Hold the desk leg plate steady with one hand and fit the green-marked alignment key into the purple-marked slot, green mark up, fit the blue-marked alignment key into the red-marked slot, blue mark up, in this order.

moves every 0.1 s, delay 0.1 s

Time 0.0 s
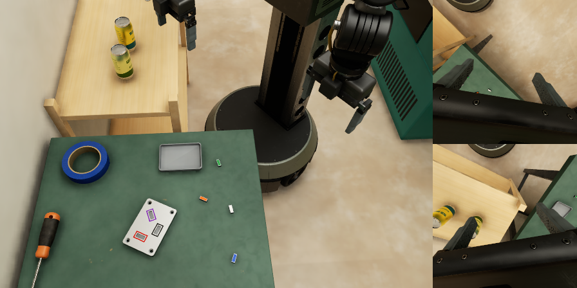C557 R476658431500600500565500424110e469557491 L560655368500600500565500424110e618566380

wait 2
L500499498500500501500
L501498495500500502500
L501498492500501504500
L502497489500502506500
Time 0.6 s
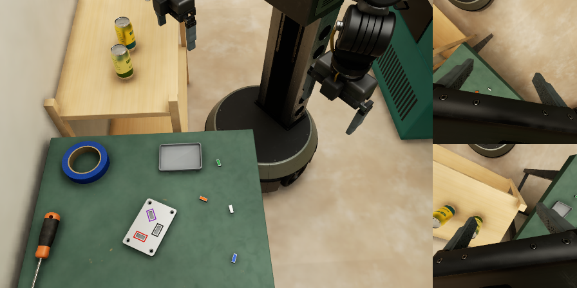C557 R476658431500600500565500424110e469558491 L560655367498600500565501424110e619567380

L503497486500502508500e520511502
L504496482500502509500
L505497479500503511500
L505498476500504512500
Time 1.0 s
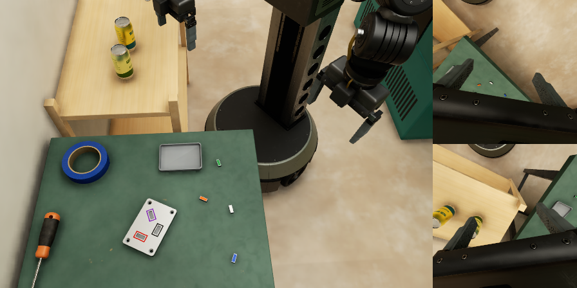C557 R476658431500600500565500424110e469558491 L561654361487599501562508422110e627571380

L506500474499504513500e529527500
L507501472499505514500e528530500
L506504471498507516500e528536499
L504507470497508517500e526543497
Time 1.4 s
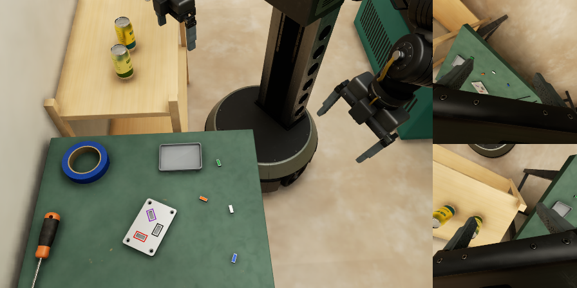C557 R476658431500600500565500424110e469558491 L563654350469595502554519418110e638582380

L502512470496509517500e522547495
L499516470495510517500e515551492
L493520471494512517500e508554489
L486524472493514517500e501557486
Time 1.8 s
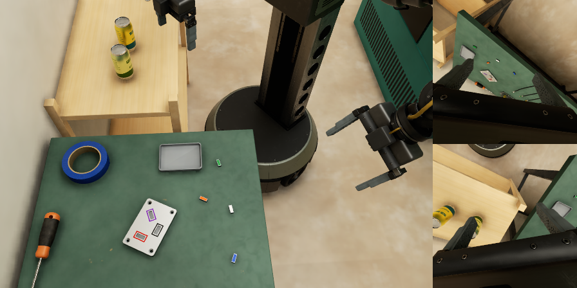C557 R476658431500600500565500424110e469558491 L563659338448585503537526411110e647600378

L478527474492515517500e493557483
L470529476490516517500
L460528479488518516500e475551480
L450527482486519515500e465547478
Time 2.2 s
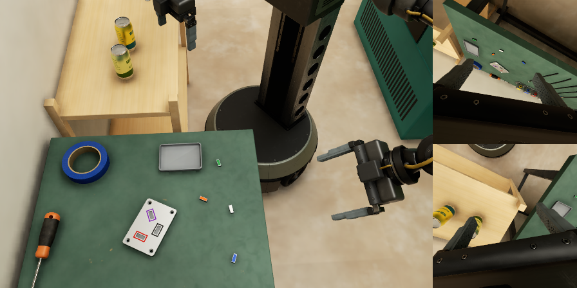C557 R476658431500600500565500424110e469557491 L554669329430571508511522403110e644622372

L439523485483521514500e455541477
L432521490481522512500e447533476
L427516495479524511500e440523476
L422511500477525509500e434513478
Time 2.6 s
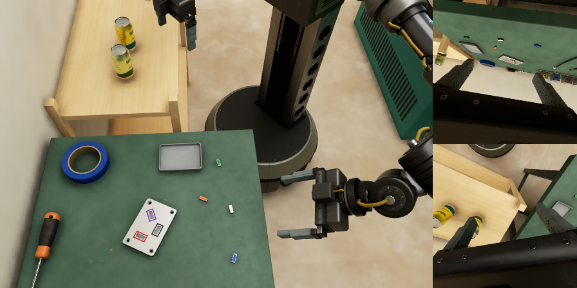C557 R476658431500600500565500424110e469557491 L530679324422560516480499402110e627639363

L420506505475526508500e430504480
L419501509472527506500e427495484
L420496512470528504500e424484488
L424493514468529501500e423475495
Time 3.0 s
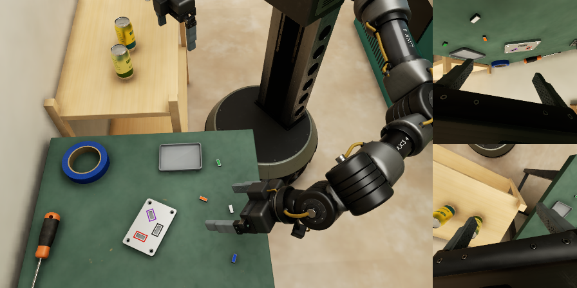C557 R476658431500600500565500424110e469558491 L499681326423559525448464422110e600641355

L429492515466529498500e423468501
L439495514466528495500e427464506
L451499511467525491500
L465505508470521488500
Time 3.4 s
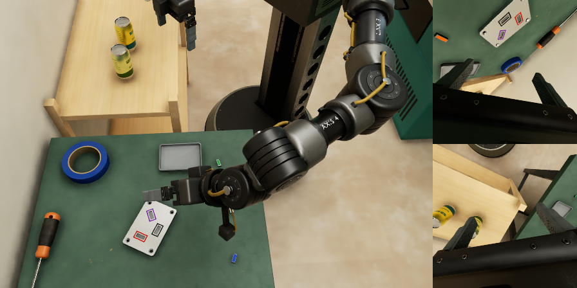C557 R476658431500600500565500424110e469558491 L473678332434572524425441470110e570629355

L476509504473517485500
L485511499475514484500
L491509494476512483500e458477521
L495505491478510484500e464478521
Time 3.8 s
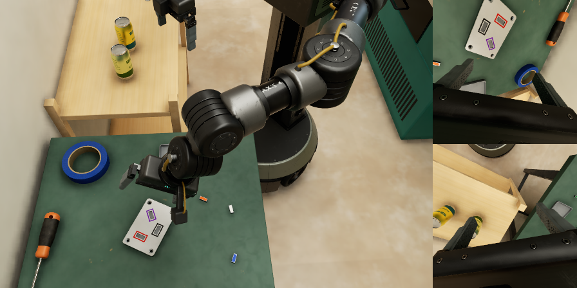C557 R476658431500600500565500424110e469558491 L464681333454588508412453509110e548618362

L497499489479509485500
L499495488481507487500
L499490486482506488500
L499488486483506490500
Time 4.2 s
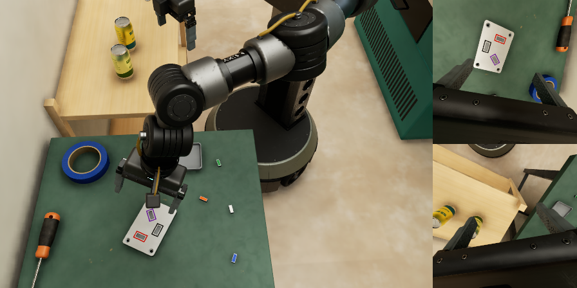C557 R476658431500600500565500424110e469558491 L462681329471595487408476530110e535611371

L499486487484505491500
L499485489487504492500
L499485491489503494500
L499489494492503495500
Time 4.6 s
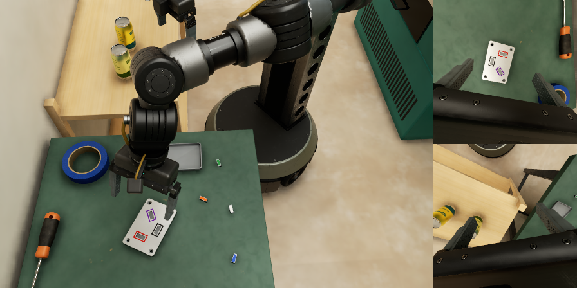C557 R476658431500600500565500424110e469558491 L462675324480593469408493539110e528607377

L499492495494502497500
L499495497
L500497499498500499500
L500499500
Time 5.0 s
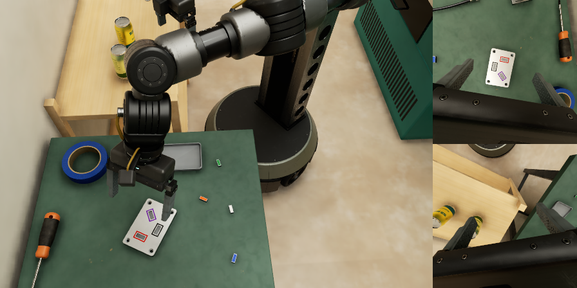C557 R476658431500600500565500424110e469558491 L462672322483591463409499542110e525606380

L500500500500500500500
hold
hold
L500504501
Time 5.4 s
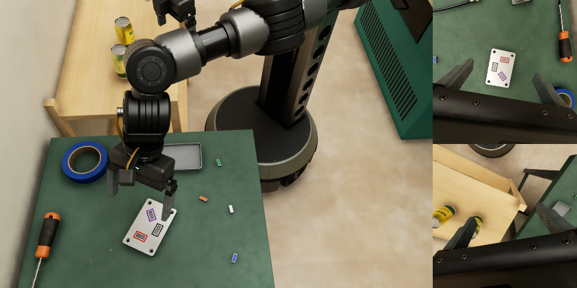C557 R476658431500600500565500424110e469558491 L462672322483591463409500542110e525606380

L500511501
L500522501
L500532500
L501539500
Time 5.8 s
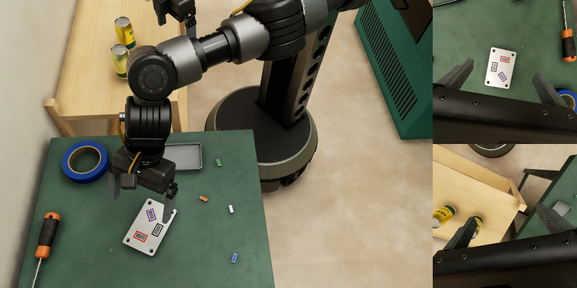C557 R476658431500600500565500424110e469558491 L461678322483591463409500542110e526608379

L500538499
L500532500
L500523501
L500513501
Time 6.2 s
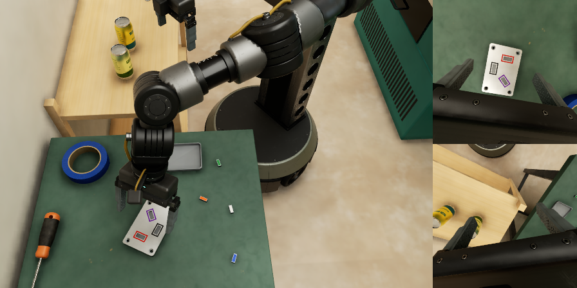C557 R476658431500600500565500424110e469558491 L462692322483591463409500542110e526616377

hold
hold
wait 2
L500501500500500500486
L501508500
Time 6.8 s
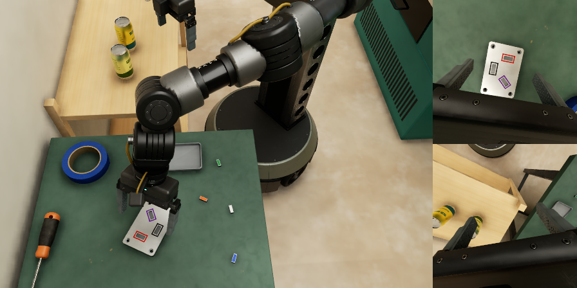C557 R476658431500600500565500424110e469558491 L462694322483591463409500542110e526618377

L501516501500499500500
L501522501
L501523501
L501519500
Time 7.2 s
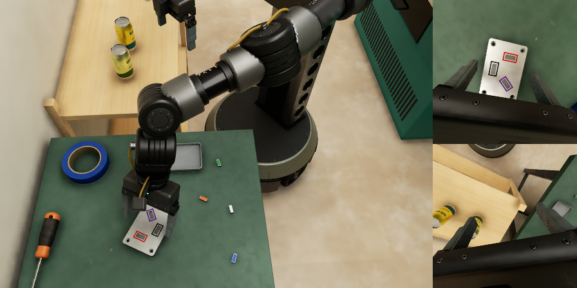C557 R476658431500600500565500424110e469558491 L462700322483591463409500541096e526622377

L501513500
L500506500
hold
hold
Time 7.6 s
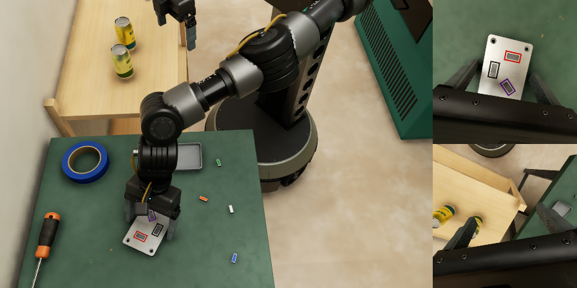C557 R476658431500600500565500424110e469558491 L462705322483591463409500541096e525625377

L500500500500500500470
hold
hold
hold
hold
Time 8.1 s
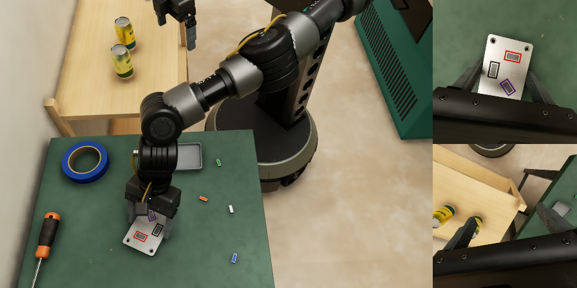C557 R476658431500600500565500424110e469558491 L462705322483591463409500541080e525625377

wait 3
R503502499500503498490
R505504498501506496500
R509508496501511493500
R512511494501514491500
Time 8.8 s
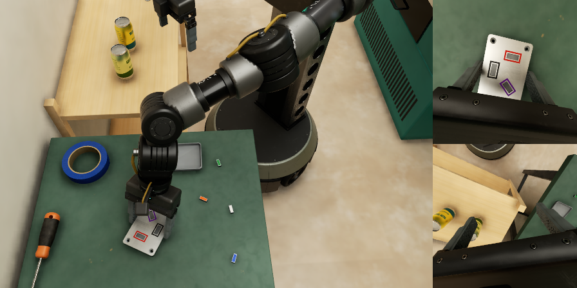C557 R477659431502600500562499421108e467559490 L462705322483591463409500541079e525625377

R514512493502516490500
R514512492502517490500
R515512491502518489500
R515513492501518489500
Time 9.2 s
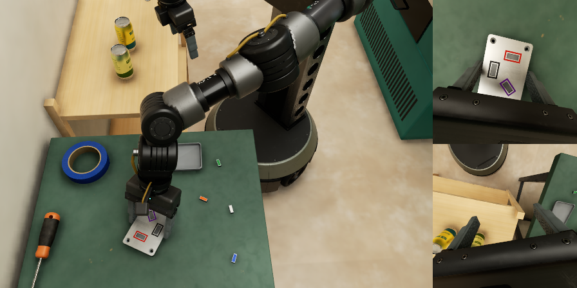C557 R482663428515599501544494410100e461565488 L462705322483591463409500541079e525625377

R515512492501518489500
R515512492502518489500
R515512491502517489500
R514513491501517489500
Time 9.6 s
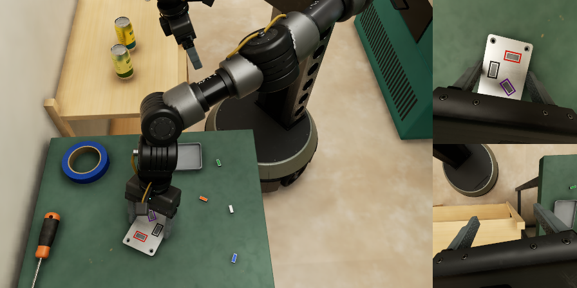C557 R487668425529596497519491402100e452574486 L462705322483591463409500541079e525625377

R515512491501517489500
R514512491501518489500
R515512490500518489500
R514512490499518490500 L500498500
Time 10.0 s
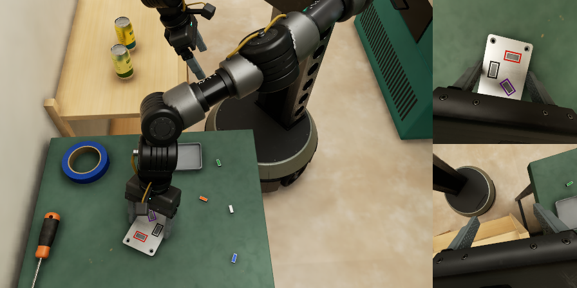C557 R493673421542590491495492400100e445585485 L462705322483591463409500541079e525625377

R514512490498518490500 L500490500e500490499
R514511490497517490500 L502480502500498500500
R514511490496517490500 L509473509500495500500
R514511489496518490500 L519472518500493500500
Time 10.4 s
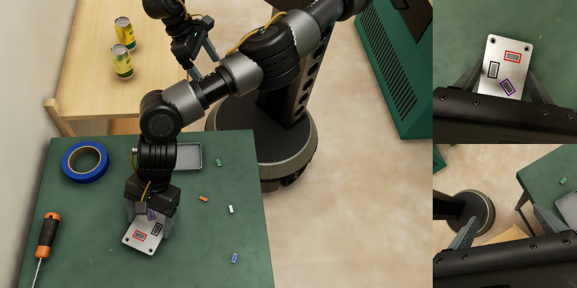C557 R498678416550584478470493405100e438595486 L462702322483591463409500540079e526622377

R514511489495518490500 L531480529500492500500
R514512489494518491500 L540490538501491500500
R512511489494518492500 L544498543501491500500
R512511489493518492500e495527500 L545499545501491500500e532489484
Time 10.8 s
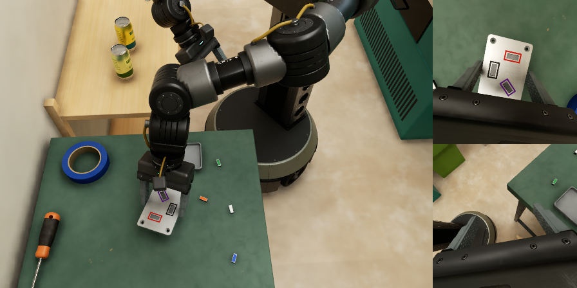C557 R504682412553575460447492416100e432607488 L473695332487591461405500530079e538613368

R511511489493518492500 L544499545500491500500e523480492
R511511489492518493500 L546499545500490499500e516473498
R511511489491518493500 L545499544501490499500e509471503
R511511489491518493500 L546500545501490499500e506474504
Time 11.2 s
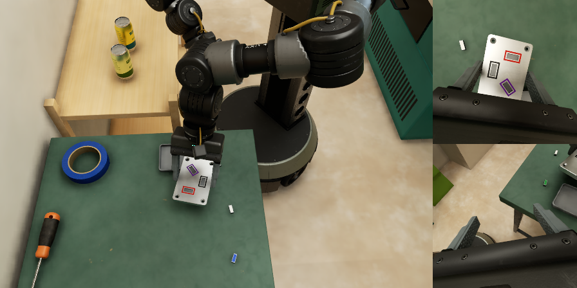C557 R508687407548565441427492432100e431618487 L490694349491591459402499519079e549606364

R510511490491518493500 L546500544501490499500e502476506
R509510489491517494500 L546501544501490499500e498478508
R510510490491517494500 L544504542501490499500e492488509
R510510489491518494500 L540510539500491499500e485492510
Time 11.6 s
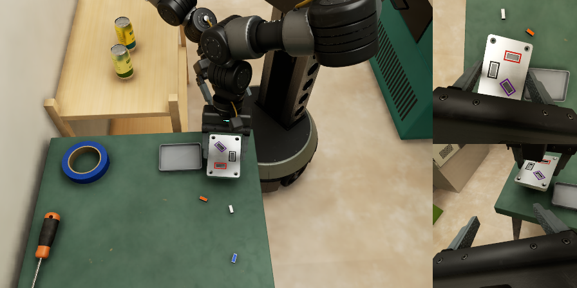C557 R512691403537553424412492452100e432633486 L508695365497591460400499505079e550596366

R510510490490518494500 L526519526500493499500e479501510
R508511490490518494500 L512526512500494499500e480510506
R508510491491517494500 L502524503e486516502
R507510491492516494500 L501516500e493513500
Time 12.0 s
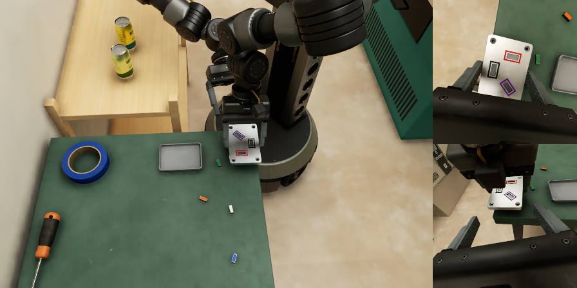C557 R515695399521541411403495475100e439651484 L519701376501591459400499495079e544596369

R506507493493512495500 L501506500e499505499
R504504496495509497500 L501501501e499501500
R502502498
hold
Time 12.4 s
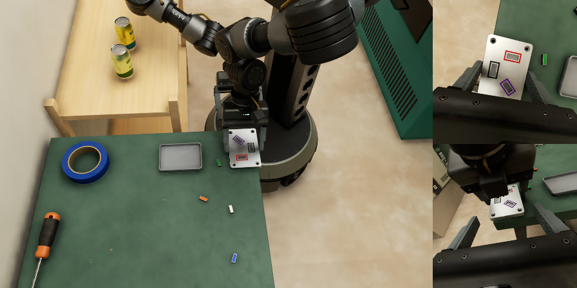C557 R518698396507532406400500493100e448663481 L519705376502591459400500494079e542600369

hold
R500499500
hold
hold
L500500500500500500516
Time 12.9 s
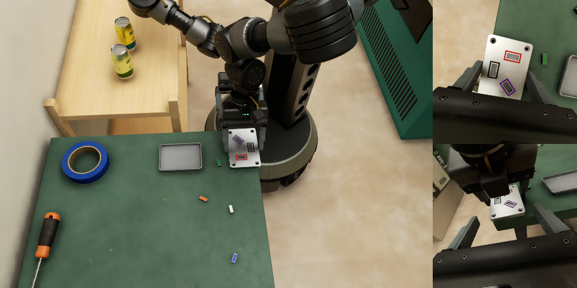C557 R518699396506531405400500494100e449664480 L519705376502591459400500494079e542600369

hold
hold
hold
hold
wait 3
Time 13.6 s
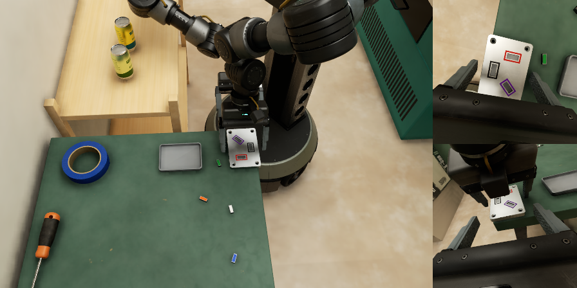C557 R518699396506531405400500494100e449664480 L519705376502591459400500494095e542600369

hold
R500495497 L500491500
R500490492 L499483499501500500460
R501493485 L495479497504497501460
R501500482 L491481494508494501460
R501507484 L485486489512492502460
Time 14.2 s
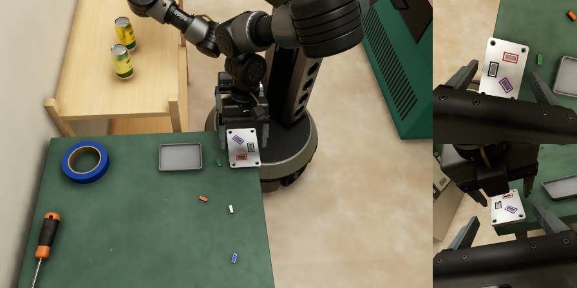C557 R518696393506531405400500494100e449663480 L518700375503592461400500493087e545596369

R500509489 L480490486515490502460
R501507495 L477497485516489503467
R500503499 L476502485516489504500
L478509486514490504500
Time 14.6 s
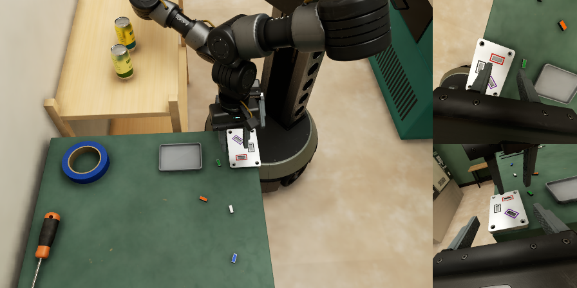C557 R518699388506531405400500494100e451664479 L511696371504598479402500480038e554595365

L482512488513491504500e508524490
L486512491510493503500e506522492
L491509494507495503500
hold
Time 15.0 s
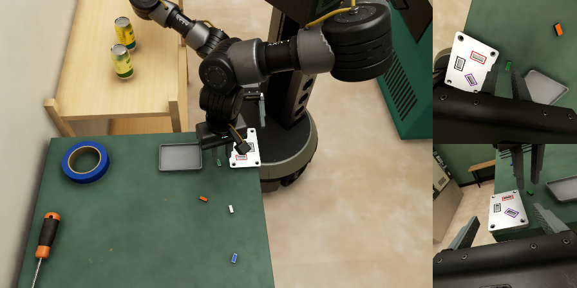C557 R518699388506531405400500494100e451665479 L504700366501600498405500468025e557603361

L498501500
hold
L500500500500500500500
hold
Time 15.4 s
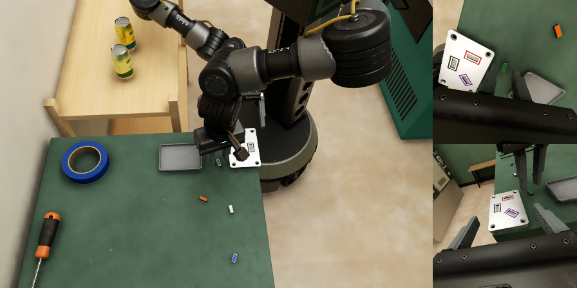C557 R518699388506531405400500494100e451665479 L502701365500600500406500466025e557604361

R500502498 L501503500500501500490
R500504495 L500508502500502500500
R500506494 L500511502500503500500
R500507495 L500511501
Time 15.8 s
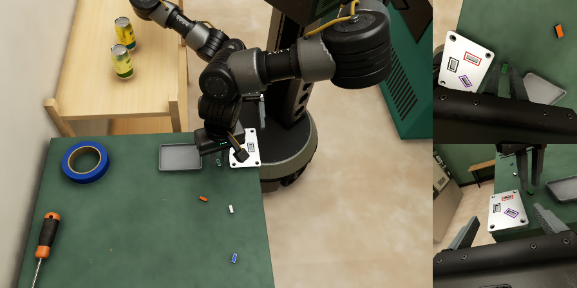C557 R518700387506531405400500494100e452665479 L502702366500600500405500467015e557605361

R501508498 L501509500
R500509500
R500507501
hold
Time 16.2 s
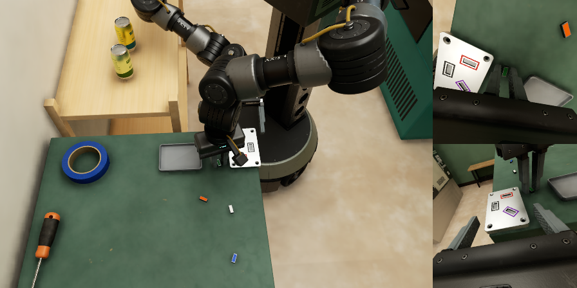C557 R518703386506531405400500494100e453667479 L503706366500600500405500469015e556607361

hold
hold
R500500500500500500466 L500500500500500500484
hold
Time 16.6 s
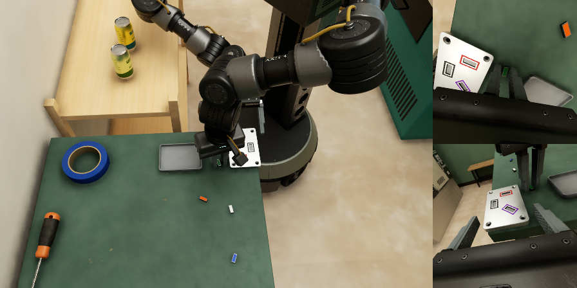C557 R518704386506531405400500494100e453667479 L503706366500600500405500469015e556607361

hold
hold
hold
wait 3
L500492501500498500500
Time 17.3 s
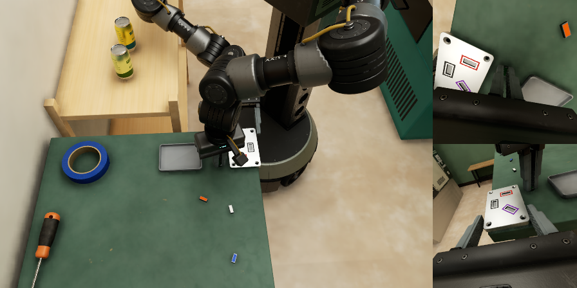C557 R518704386506531405400500494080e453667479 L503706366500600500405500469006e556607361

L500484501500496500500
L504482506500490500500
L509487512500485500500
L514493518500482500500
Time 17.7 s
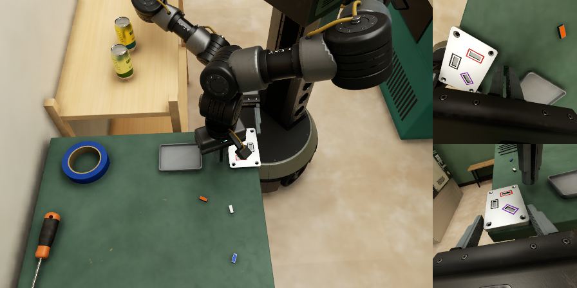C557 R518704386506531405400500494080e453667479 L503701367500600500408500461007e558605361

L517497523500481500500
L519499526501480500500e511500497
L519500526501480499500e508498498
L517500524501482499500
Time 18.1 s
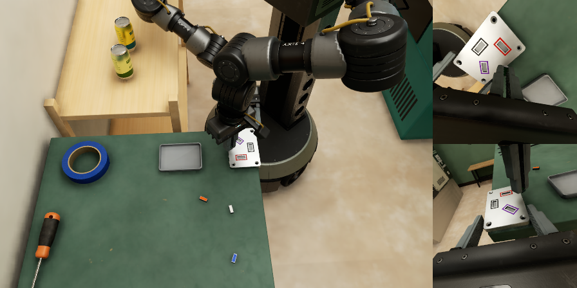C557 R518704386506531405400500494080e453667479 L510700376499600500421499438006e563604359

L515501520500485499500
L510506513500490500500
L505510507
L501509502
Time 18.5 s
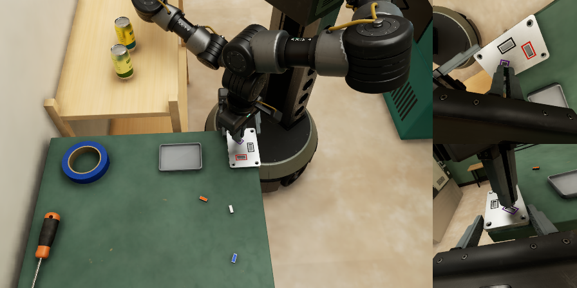C557 R518704386506531405400500494080e453667479 L515701383500600500434500425006e565605359

hold
hold
hold
L501501500
L501502500
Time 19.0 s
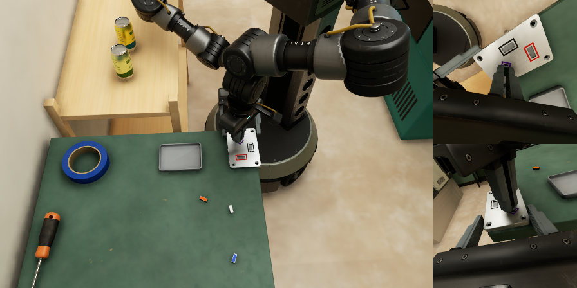C557 R518704386506531405400500494080e453667479 L515703383500600500434500425006e564606358

L501503500
L500502500
L500503500
L500503500
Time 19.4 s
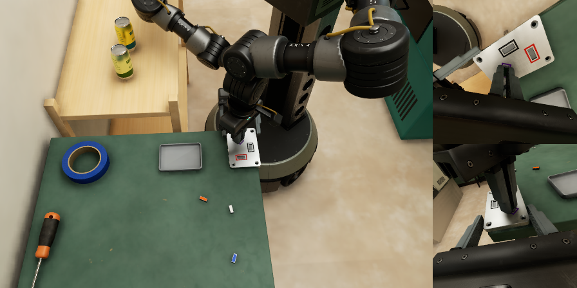C557 R518704386506531405400500494080e453667479 L516703383500600500434500425006e564607358

L500503500
hold
hold
L500501500500500500514
L500500500
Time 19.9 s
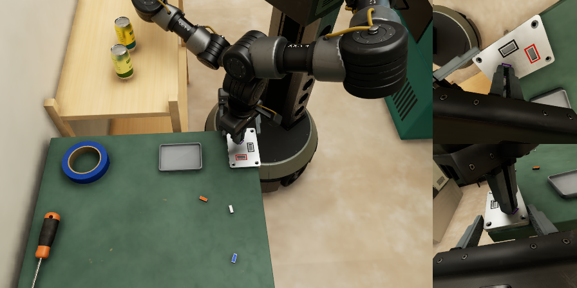C557 R518704386506531405400500494080e453667479 L516704383500600500434500425006e564607358

hold
hold
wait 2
L500492497500501500505
L500485491500504500500
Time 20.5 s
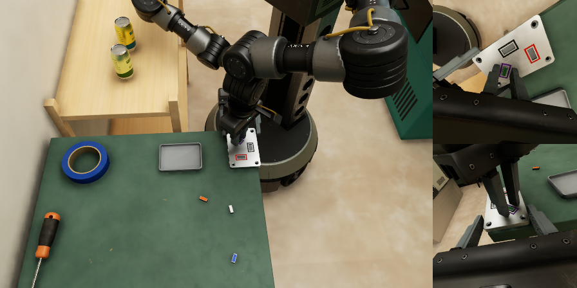C557 R518704386506531405400500494080e453667479 L516704383500600500434500425020e564607358

L499482478499510499500
L499484466499515499500
L498487456498519499500
L498490453498520499500e507490501
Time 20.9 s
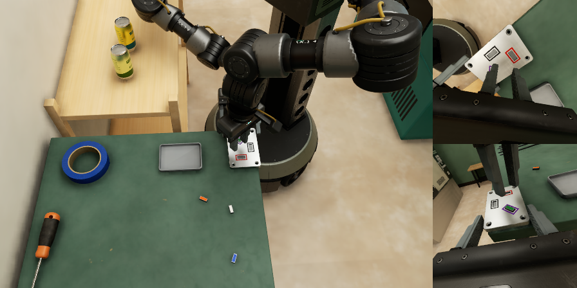C557 R518704386506531405400500494080e453667479 L515697373501600499424500435025e567604358

L497494451497521499500
L497497451497521499500
L497499451497521499500
L497500451497521499500
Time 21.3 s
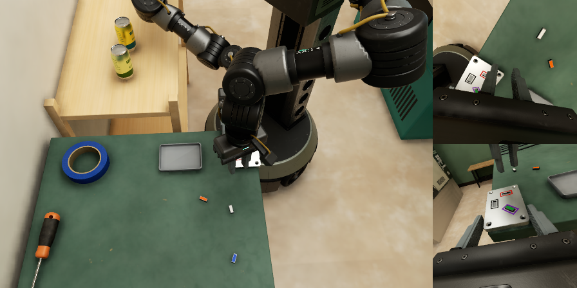C557 R518704386506531405400500494080e453667479 L514695354501600496409500459025e569601358

L496500450497521500500
L497500450497521500500e492507500
L497501450497522500500e491509500
L497503451497521500500e489516499
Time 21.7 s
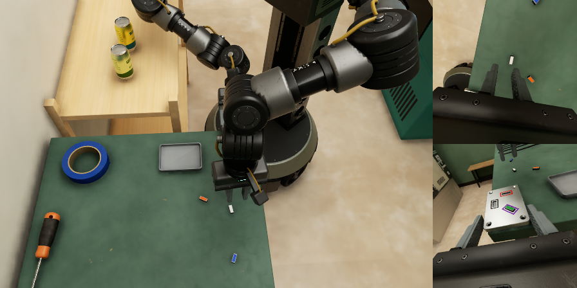C557 R518704386506531405400500494080e453667479 L512695334500600493401499487025e566602359

L496505451496521500500e485518500
L496508452496521500500e481522501
L497510454496521500500e476525503
L497511458497519500500e473528505
